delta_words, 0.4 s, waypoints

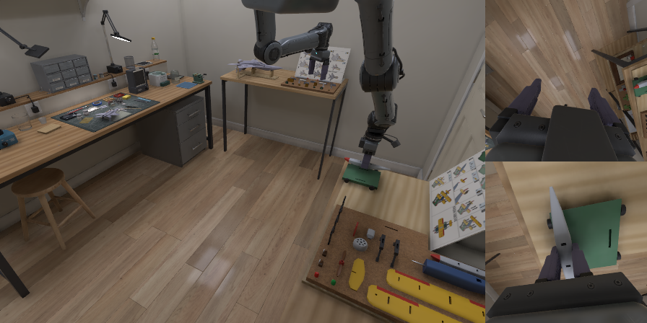R 547 654 995, 0 100 -1, -49 -1 -87, 25. L 392 390 1434, 0 100 0, 38 0 -92, 94. Base. Camera 1534, 1 55 84, 100 -1 0

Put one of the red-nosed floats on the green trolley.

R down 2 tipaway 0 close 24 L near 1 tipaway 0 B500500500
